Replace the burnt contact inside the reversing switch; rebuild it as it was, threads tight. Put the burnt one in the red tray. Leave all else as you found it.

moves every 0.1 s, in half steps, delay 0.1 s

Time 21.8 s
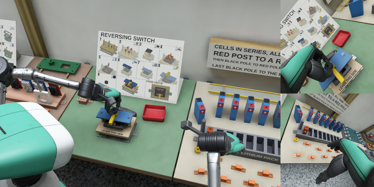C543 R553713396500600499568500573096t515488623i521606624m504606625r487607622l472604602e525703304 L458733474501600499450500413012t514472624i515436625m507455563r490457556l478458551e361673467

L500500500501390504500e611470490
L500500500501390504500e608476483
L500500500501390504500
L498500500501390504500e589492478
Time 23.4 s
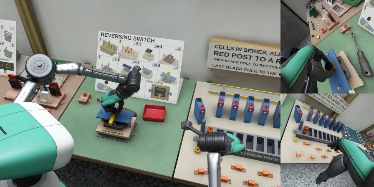C543 R553713396500600499568500573096t515488623i521606624m504606625r487607622l472604602e525703304 L458733473500600500597500474012t515473624i515436625m507455563r490457556l478458551e402666459

L498500500500576500500t500502500i500498500
L498500500498596500500t500503500i500497500
L498498500498606500500e433480511
L498498500500608500500i500498500m500501502r500501502l500501501
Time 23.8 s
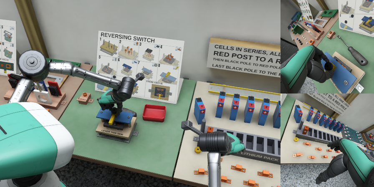C543 R553713396500600499568501573096t515488623i521606624m504606625r487607622l472604602e525703304 L458734473500600500572500430017t515476624i515432625m507455563r490457556l478458551e395662460

L498500500500608500500i500498500m500501506r500501504l501502503e415494514
L500500500498606500500l501502506
L500500500498606498500m499500506r500501506l500500504
L500500500498608498500m499500506l500500502e390550518
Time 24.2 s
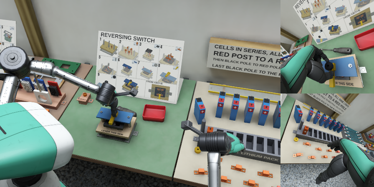C543 R553713396500600499568500573096t515488623i521606624m504606625r487607622l472604602e525703304 L458733473499600500512500401019t515477624i515430625m507456567r490458559l478460553e378660463

L500500500500608498500r500501505l500500502
L500500502500606498500r500500502
L500498502498600498500r500500502l500500502e426538496
L500498502499594496500m500500501
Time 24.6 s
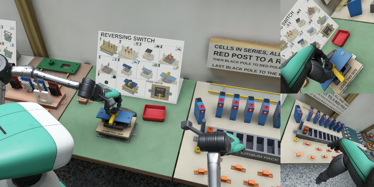C543 R553713396500600499568501573096t515488623i521606624m504606625r487607622l472604602e525703304 L458733474499600501433500426020t515477624i515429626m506456573r490460565l478460558e357670465

L502498502499590496500
L502500502498590498500l501500501
L502500502498588500500l501501501
L502500502498590500500
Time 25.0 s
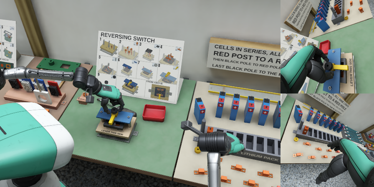C543 R553713396500600499568500573096t515488623i521606624m504606625r487607622l472604602e525703304 L458733473499600501401499484019t515477624i515429626m506457574r490459566l478460559e350677465

L502500500500592498500
L500500500500598498500
L500500500500604500500e572508516
L502500498500608500500
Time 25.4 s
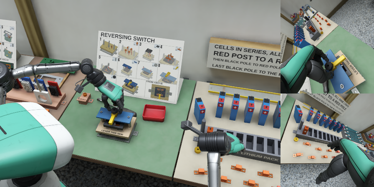C543 R553713396500600499568500573096t515488623i521606624m504606625r487607622l472604602e525703304 L458734473500600501412499548019t515477624i515429626m506457574r491460566l479461560e357682468

L502498498500608500500
L500502498500608500500e603508503
L500500498502608500500
L498500498502608502500e602496486
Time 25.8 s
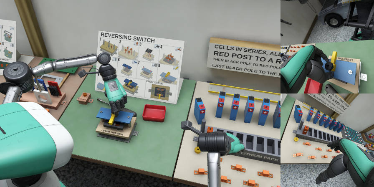C543 R553713396500600499568501573096t515488623i521606624m504606625r487607622l472604602e525703304 L458733473501600500470500595019t515477624i515429626m506457574r491460566l479461560e376683470

L498500500502606502500
L498498500502590502500
L498500500502566502500
L498500502502538500500
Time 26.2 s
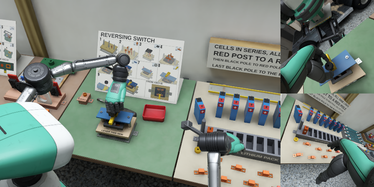C543 R553713396500600499568500573096t515488623i521606624m504606625r487607622l472604602e525703304 L458733472501600499541501591019t515477624i515429626m506457574r491460566l479461560e394683467

L498500502502514500500
hold
hold
Lt500498500i500503500
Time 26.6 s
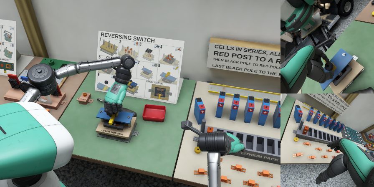C543 R553713396500600499568501573096t515488623i521606624m504606625r487607622l472604602e525703304 L458734473500600500555500583019t515477624i515429626m506457574r491460566l479461560e397683466

Lt500496500i500505500
Lt500496500i500505500
Lt500496500i500506500
Lt500501500i500506500
Lt500499500i500503499
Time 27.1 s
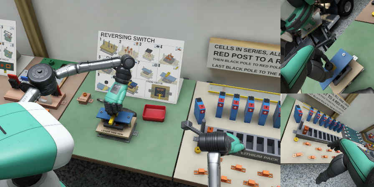C543 R553713396500600499568501573096t515488623i521606624m504606625r487607622l472604602e525703304 L458734473500600500555500584014t515474624i516434626m506457574r491460566l479461560e397683466

Lt501494499i501506498m500500499r500500499l500500499
Lt501488498i501509497m500500497r500500497l500500497
L500500500500496500500t501488497i501511497l501500497e500494500
L500500500500476500500t501488497i501512497m500500497r499500497e487496504
L500500500500452500500t501488497m500500497r499500497l501499497
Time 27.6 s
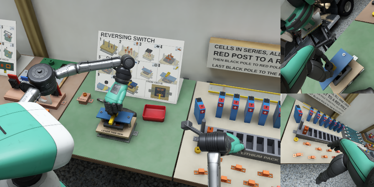C543 R553713396500600499568501573096t515488623i521606624m504606625r487607622l472604602e525703304 L458734472500600500554500584013t515473624i515435625m506456572r491460564l479461557e397683466

L500498500500424500500t501490498i501510498m500500497e447502516
L500500500500404500500t502494499i501506499m500500497r500500497l500500498
L500500500500394498500i501505499m500500497r500499497l500499498e402496514
L500500500500392498500t502493499i501506498m500500497r500499498
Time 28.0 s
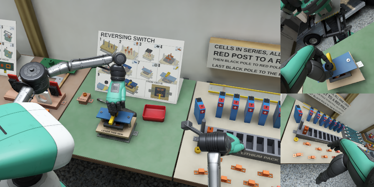C543 R553713396500600499568501573096t515488623i521606624m504606625r487607622l472604602e525703304 L458734473499600501508499600013t514474624i515435626m506456568r490460560l479460554e387683469

L498500500498392498500t502492498i501508497l500499499
L498500500498392498500t502491498i501509497m500499498r500499499l500499499e395494495
L500498500500392500500t503489498i501509498m500499498r500499498
L500498500500394500500t503488497i501510497l500499499
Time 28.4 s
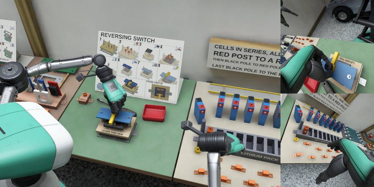C543 R553713396500600499568501573096t515488623i521606624m504606625r487607622l472604602e525703304 L458734473499600500437499577013t514473624i516436625m506456565r490459558l478459553e366682470

L500500500500398498500i501511497m500500499r500499498
L500500500500404498500m500500499l500500499e448478481
L500498500498408498500
L500500500498410500500
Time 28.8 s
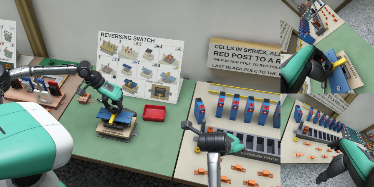C543 R553713396500600499568501573096t515488623i521606624m504606625r487607622l472604602e525703304 L458734473499600501401499515012t514473624i515436625m506455563r490458556l478458551e352679466

L500500498500408502500e500498500
L500500498500404502500
L500500500500398502500
L500500500502394502500t505489498
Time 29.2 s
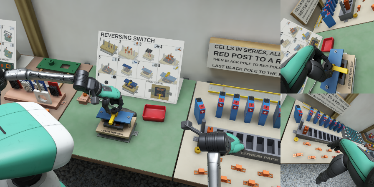C543 R553713396500600499568501573096t515488623i521606624m504606625r487607622l472604602e525703304 L458734474500600500413500451012t513472624i515436625m506455563r490457556l478458551e351677466

L500500500501392504500
L500500500501390504500
L500500500499390504500e608468497
L500500500502390502500e609466488
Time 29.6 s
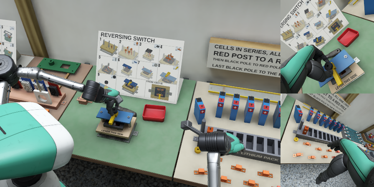C543 R553713396500600499568500573096t515488623i521606624m504606625r487607622l472604602e525703304 L458733474501600500470500405012t514473624i515436625m506455563r490457556l478458551e367672467

L500500500501390504500
L500500500501390504500e598496484
L500500500499390504500e587492478
L498500500500390502500e578482470
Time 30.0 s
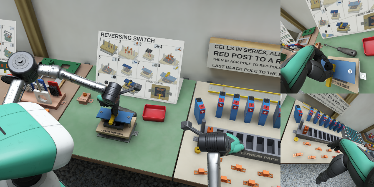C543 R553713396500600499568500573096t515488623i521606624m504606625r487607622l472604602e525703304 L458733473501600500536500407012t514473624i515436625m506455563r490457556l478458551e387668465

L498498498500396502500e568478467
L500498498500412502500
L500500498498436502500e537498484
L500500498498466502500
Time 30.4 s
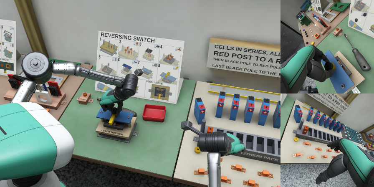C543 R553713396500600499568500573096t515488623i521606624m504606625r487607622l472604602e525703304 L458733473500600501592500461012t514473624i515436625m506455563r490457556l478458551e400665460

hold
hold
L500500500498500500500
hold
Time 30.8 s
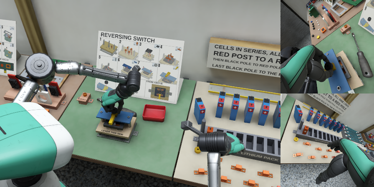C543 R553713396500600499568500573096t515488623i521606624m504606625r487607622l472604602e525703304 L458733473500600501597500475012t514473624i515436625m506455563r490457556l478458551e403664458

hold
L500498498500502500500t503492498i501507498
L500498498500506500500t501498500i500502500
L500498500500526500500t500501500i500499500
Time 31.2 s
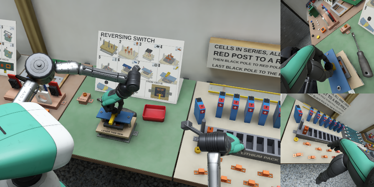C543 R553713396500600499568500573096t515488623i521606624m504606625r487607622l472604602e525703304 L458733473500600500597500474012t514473624i515436625m506455563r490457556l478458551e402664458

L500498500500552500500t500502500i500499500
L498498500500580500500t499502500i500499500
L498498500500600500500t499502500i500498500e446472505
L498498500500610500500t499503500i500497500
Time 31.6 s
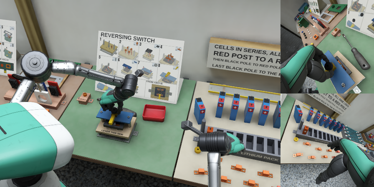C543 R553713396500600499568501573096t515488623i521606624m504606625r487607622l472604602e525703304 L458733473500600500583500444016t515475625i515433626m506455563r490457556l478458551e398662459

L498500500500612502500t500502500i500497500m500501504r500500503l500501503
L500500500498612500500t501501500i500498500m500502507r500501504e408496515
L500500500498612500500m500502507r500503504l501502506e395518521
L500498500498612500500i500499500m500500505r500502505
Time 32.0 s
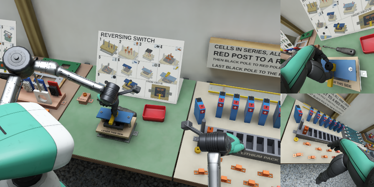C543 R553713396500600499568501573096t515488623i521606624m504606625r487607622l472604602e525703304 L458733473500600500518500402019t514477625i515430626m506457567r490458558l478459553e382659462

L500500500500612498500m500499504r500500504l500500503
L500500500499612496500m500499503r500499503l500500502e391564511
L500500500498612498500r500500502l500500502
L500500502500604498500m500500502r500500502
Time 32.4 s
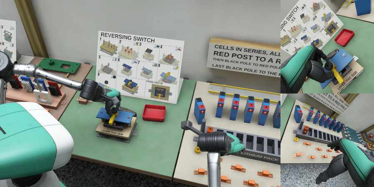C543 R553713396500600499568501573096t515488623i521606624m504606625r487607622l472604602e525703304 L458733473499600500441500419020t515477625i515429626m506457572r490459564l478460558e360668465

L501498504501596496500
L501498504498592498500r500500501
L502500502498590498500
Re500498500 L502500502498590500500e514544514
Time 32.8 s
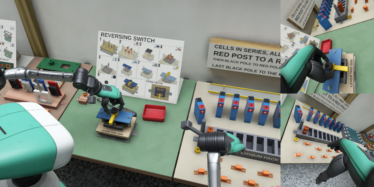C543 R553713396500600499568500573096t515488623i521606624m504606625r487607622l472604602e525703304 L458733474499600501403499478020t515477625i515429626m506457574r490459565l478461559e350677465

L500500502498596500500
L500502500498604500500
L502500498500608498500
L502500498500610500500
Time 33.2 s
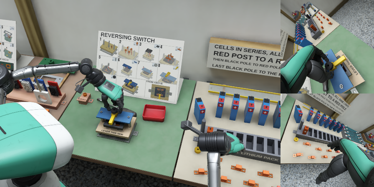C543 R553713397500600499568500573096t515488623i521606624m504606625r487607622l472604602e525703304 L458733474499600500410499545020t515477625i515429626m506457574r490460566l478461559e356684468

L500498498500612500500e604506511
L500500498500610500500
L498500498502594500500e590496496
L498500500502572502500
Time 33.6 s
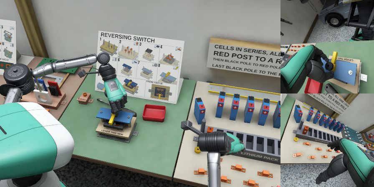C543 R553713396500600499568501573096t515488623i521606624m504606625r487607622l472604602e525703304 L458733473500600500468500595020t515477625i515429626m506457574r490460566l478461559e376686471

L498498500502540502500
hold
hold
hold
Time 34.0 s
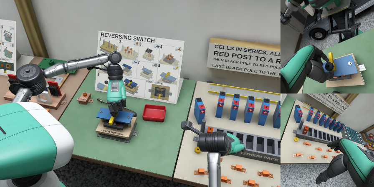C543 R553713396500600499568500573096t515488623i521606624m504606625r487607622l472604602e525703304 L458733473500600500501500600020t515477625i515429626m506457574r490460566l478461559e385686470

hold
Lt500496500i500504500
Lt500494500i500506500
Lt500494500i500506500
Lt500495500i500507500
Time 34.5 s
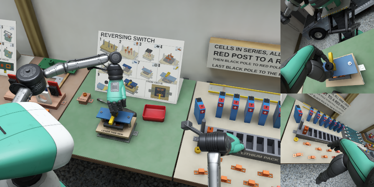C543 R553713396500600499568501573096t515488623i521606624m504606625r487607622l472604602e525703304 L458733473500600500501500600014t515474625i515433626m506457574r490460566l478461559e385686470

Lt500500499i500507500
Lt500496499i500505499
Lt501491498i502509497m500500498r500500498l501500498
Lt501486497i502512496m500500497r500500497
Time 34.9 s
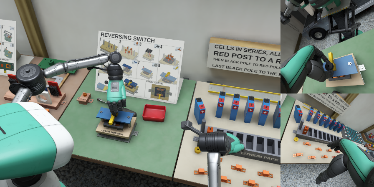C543 R553713396500600499568500573096t515488623i521606624m504606625r487607622l472604602e525703304 L458733473500600500501500600012t515474625i515436626m506457574r490460566l478461559e385686470

L500500502500496500500m500500497l501500497
L498500500500476500500m500500497r500500497
L498502500500450500500m500500497r500500497l500500498
L498502502500420498500m500500497l500500498e420496505
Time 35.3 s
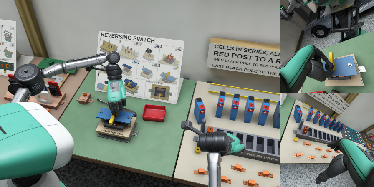C543 R553713396500600499568501573096t515488623i521606624m504606625r487607622l472604602e525703304 L458733473499600501490499599011t514472625i515436626m507456570r490460562l479461556e383686470

L500502502500400498500m500500497r500500497l500499498
L500502502500390500500
L500502500498388500500t503488497i502512496m500500497r500499497l500499498e405494488
L500502500498390498500
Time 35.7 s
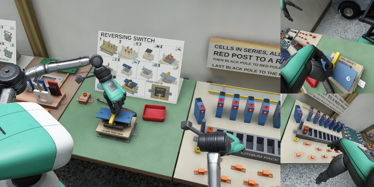C543 R553713396500600499568500573096t515488623i521606624m504606625r487607622l472604602e525703304 L458733473499600501435499576011t514472624i515436626m507456567r491460559l479460554e366686470

L500502500500394498500m500500497l500499498
L500502500500400498500m500499498r499499499e450484486
L500502498500406500500
L500502498500408500500
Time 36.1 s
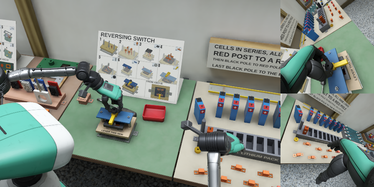C543 R553713396500600499568500573096t515488623i521606624m504606625r487607622l472604602e525703304 L458733474499600500400499502011t514472624i516436625m507456564r490458557l478458552e351683467

L500502498500406500500m500499499r500499499l500500499
L500502498500404500500
L500502500500398502500
L500502500501392504500
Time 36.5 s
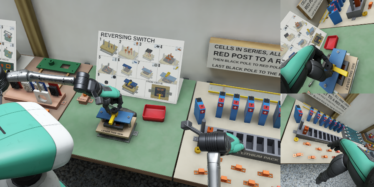C543 R553713396500600499568501573096t515488623i521606624m504606625r487607622l472604602e525703304 L458733474500600500416500446012t513472624i516436625m507455563r490458556l478458551e352680466

L500502500501386504500
L502502500504386503500e607470505
L500502500504386503500t504488497r500499500e616468495
L500502500501386504500e615476488
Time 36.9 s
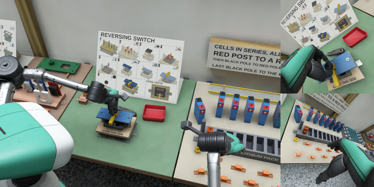C543 R553713396500600499568500573096t515488623i521606624m504606625r487607622l472604602e525703304 L458733474501600500488500401012t513472624i516436625m507455563r490457556l478458551e369675468

L500502500501384504500e606476481
L500502500502384502500e601462468
L500502500502386502500e591462462
L500500502502388502500e579474464
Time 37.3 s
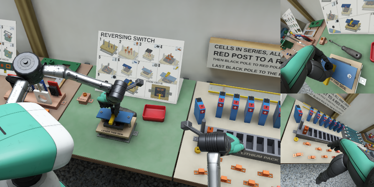C543 R553713396500600499568500573096t515488623i521606624m504606625r487607622l472604602e525703304 L458733473501600500563500423012t514472624i516436625m507455563r490457556l478458551e389668465

L500500500500406502500e561486472
L500500500500428502500e538490478
L500500500500460500500
L500500502500484500500
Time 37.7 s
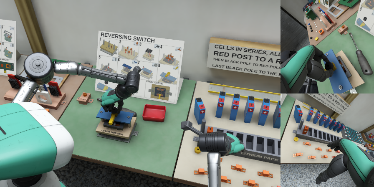C543 R553713396500600499568500573096t515488623i521606624m504606625r487607622l472604602e525703304 L458733473500600500595500468012t515472624i516436625m507455563r490457556l478458551e401664459

L500500502
hold
Lt503491498i501508498
Lt501497499i500503499
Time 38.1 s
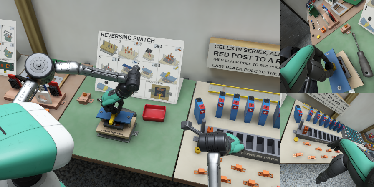C543 R553713396500600499568500573096t515488623i521606624m504606625r487607622l472604602e525703304 L458733473500600500597500475012t515472624i516436625m507455563r490457556l478458551e402664458

L502498500500506500500t500501500i500499500
L500498500500526500500t500501500i500499500
L500498500500548500500t500502500i501499500
L500498500500574500500t500503500i500498500e469476501
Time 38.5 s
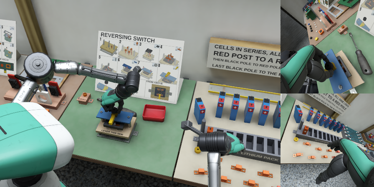C543 R553713396500600499568501573096t515488623i521606624m504606625r487607622l472604602e525703304 L458733473500600500593500464014t515474624i515434626m507455563r490457556l478458551e401664459

L498500500500592500500t500504500i500496500m500501502r500501501l500501501
L498500500500602500500m500501505r500500503
L498500500500604500500t500501500i500497500m500500506r500501504l500501504e429486513
L500498502500604500500m500500506r500503505l501501503
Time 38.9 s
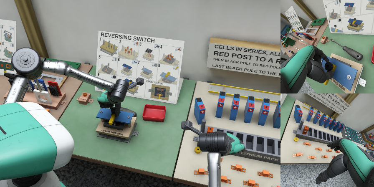C543 R553713396500600499568501573096t515488623i521606624m504606625r487607622l472604602e525703304 L458733473500600500552500414019t515477624i515430626m507456566r490457558l478459552e392660460

L500498500498602500500m499500505r500502506l501501506
L500500500498602500500m499501505e399534524
L498500500500604500500m500500502r500499503l500500504
L498500500500604498500m500500502r500500502
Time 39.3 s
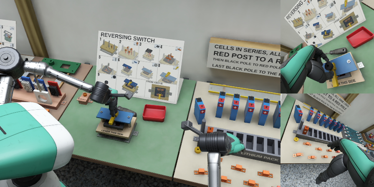C543 R553713396500600499568501573096t515488623i521606624m504606625r487607622l472604602e525703304 L458733473500600500481500402020t515477624i516429626m506456573r490459564l479461558e374661464

L500498500498604498500m500500501
L500500500498602498500
L500500502500598498500
L502500502501584496500
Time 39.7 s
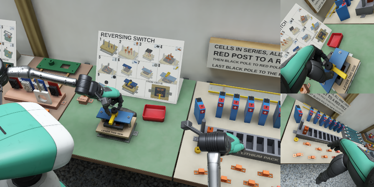C543 R553713396500600499568500573096t515488623i521606624m504606625r487607622l472604602e525703304 L458733473499600501420500440020t515477624i516429626m506456574r490460566l478460559e355671465

L502498502499564496500
L500500502498534498500
L500498502498512500500
L500500500
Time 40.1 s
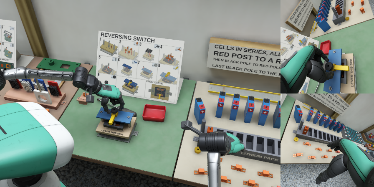C543 R553713396500600499568501573096t515488623i521606624m504606625r487607622l472604602e525703304 L458733474500600501403501475020t515477624i516429626m506456574r490460566l478460559e350677465

hold
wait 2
Lt500495500i499505500
hold
Lt500495500i500506500
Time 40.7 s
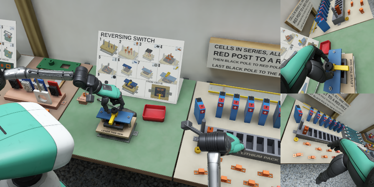C543 R553713396500600499568501573096t515488623i521606624m504606625r487607622l472604602e525703304 L458733474500600500403500475020t515477624i516429626m506456574r490460566l478460559e350677465

Lt500501500i500506500
Lt500501500i500506500
Lt500497499i500503499
Lt501491498i501506498m500500499r500500499l501500499
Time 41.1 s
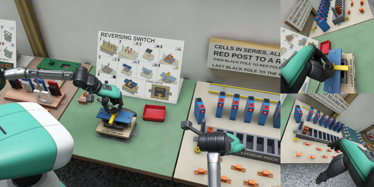C543 R553713396500600499568500573096t515488623i521606624m504606625r487607622l472604602e525703304 L458733474500600500403500475014t515475625i515436626m506456574r490460566l478460559e350677465

Lt501486497i501509497m500500497r500500497l501500497
L498500500500488500500i502511497
L500500500500464500500m500500497r500500497
L500500498500436502500m500500497r500500497l500500498e517494505
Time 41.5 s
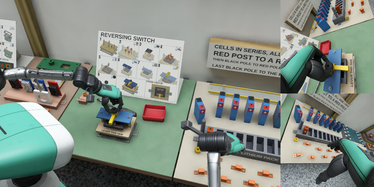C543 R553713396500600499568501573096t515488623i521606624m504606625r487607622l472604602e525703304 L458733474500600500404500472011t515472624i515436626m506456572r490460563l479460557e350677465

L500500498500412502500t501488497m500500497l500500498
L500500500500396502500m500500497r500500497l500499498
L500500500502388502500e588462506
L500500500502386502500i501512496m500500497r500499497l500499498
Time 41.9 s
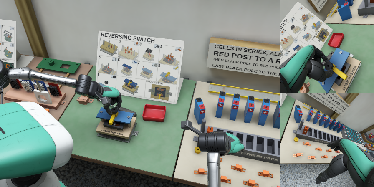C543 R553713396500600499568500573096t515488623i521606624m504606625r487607622l472604602e525703304 L458733474500600499434500424011t515472624i516436626m506456568r490460560l479460555e357674466

L500500500502386502500e614464494
L500500500502386502500m500500497l500499498e613468488
L500500500502384502500i502511497m500500497r499499498l500499498e610476482
L500500500500384502500
